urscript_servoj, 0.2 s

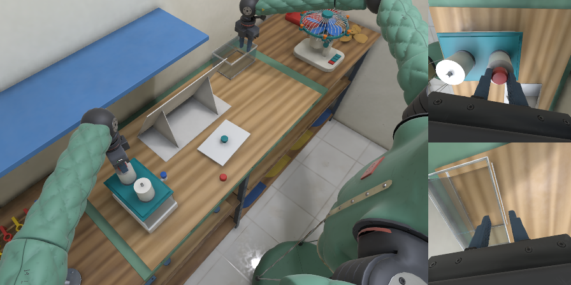R joints 92 64 -108 82 -87 74 -63, 822 -605 155, 0 0 -100, -99 17 0, 34. L joints 100 48 -109 104 94 -77 -55, 777 237 244, 0 0 -100, 94 -34 0, 29. Torso joints 774. Base. Camera 278 432 1021, 33 -46 -82, -82 -57 0
servoj([1.6107, 1.1131, -1.8831, 1.4303, -1.5196, 1.2899, -1.0929]) # right
rq_move(176) # right
servoj([1.7496, 0.8321, -1.8941, 1.8210, 1.6360, -1.3494, -0.9527]) # left
rq_move(189) # left
set_torso([0.774])
set_base([0.000, 0.000, 0.0000])

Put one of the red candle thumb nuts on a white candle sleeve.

servoj([1.6074, 1.1120, -1.8838, 1.4287, -1.5200, 1.2867, -1.0931]) # right
servoj([1.7335, 0.8340, -1.8847, 1.8191, 1.6259, -1.3509, -1.3981]) # left
rq_move(212) # left
set_torso([0.777])
set_base([0.000, 0.000, -0.0002])
